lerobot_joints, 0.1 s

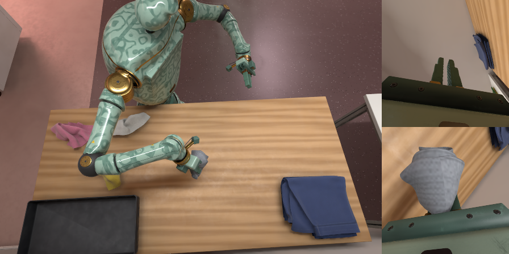R joints 90 78 -76 124 -137 88 -69, 498 -353 192, 50 1 -87, 87 3 50, 12. L joints 42 56 -46 117 145 -13 152, 521 116 232, 51 -86 6, 59 30 -75, 10. Torso joints 280. Base. Camera 559 -502 1108, -18 31 -93, 87 49 0
{"right_j1.pos": 89.9, "right_j2.pos": 77.9, "right_j3.pos": -76.3, "right_j4.pos": 124.2, "right_j5.pos": -136.9, "right_j6.pos": 87.6, "right_j7.pos": -69.0, "right_grip.pos": 11, "left_j1.pos": 42.0, "left_j2.pos": 56.2, "left_j3.pos": -46.1, "left_j4.pos": 117.0, "left_j5.pos": 145.2, "left_j6.pos": -13.4, "left_j7.pos": 152.0, "left_grip.pos": 9, "t1.pos": 280.3, "forward.pos": 0.0, "left.pos": 0.0, "turn_left.pos": 0.0}

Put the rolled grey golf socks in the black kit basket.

{"right_j1.pos": 88.0, "right_j2.pos": 84.8, "right_j3.pos": -75.8, "right_j4.pos": 125.2, "right_j5.pos": -136.4, "right_j6.pos": 85.1, "right_j7.pos": -67.6, "right_grip.pos": 6, "left_j1.pos": 42.0, "left_j2.pos": 56.2, "left_j3.pos": -46.1, "left_j4.pos": 117.0, "left_j5.pos": 145.2, "left_j6.pos": -13.3, "left_j7.pos": 152.0, "left_grip.pos": 9, "t1.pos": 280.3, "forward.pos": 0.0, "left.pos": 0.0, "turn_left.pos": 0.0}
